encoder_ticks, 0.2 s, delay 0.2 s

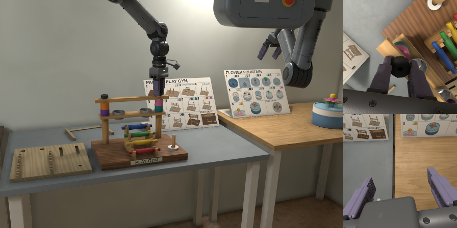R joints -6 -8 6 139 22 -107 -48, 408 -257 435, 47 17 -87, 34 -94 0, 94. L joints 88 52 -126 110 -54 -12 -167, 380 297 262, -1 -1 -100, -76 65 1, 31. Torso joints 739. Base. Camera -1194 557 615, 94 -19 -28, -19 -98 3
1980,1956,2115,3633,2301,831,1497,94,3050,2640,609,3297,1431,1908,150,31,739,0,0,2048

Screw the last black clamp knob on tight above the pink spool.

1980,1956,2116,3633,2301,831,1497,94,3042,2649,621,3299,1430,1902,214,46,739,0,0,2048
